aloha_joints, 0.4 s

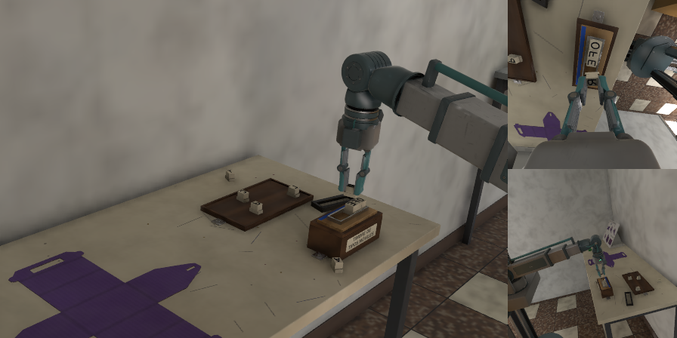R joints 8 100 93 65 0 -100 68, 651 -83 136, -1 0 -100, -97 -24 1, 18. Torso joints 617. Base. Camera 19 989 659, 59 -71 -38, -75 -66 8
[0.136, 1.743, 0.093, 0.065, -0.004, -1.749, 1.191, 0.19, 0.617, 0.000, 0.000, 0.000]

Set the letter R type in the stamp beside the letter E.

[0.129, 1.689, 0.091, 0.064, -0.001, -1.685, 1.434, 0.13, 0.618, 0.000, 0.000, 0.000]
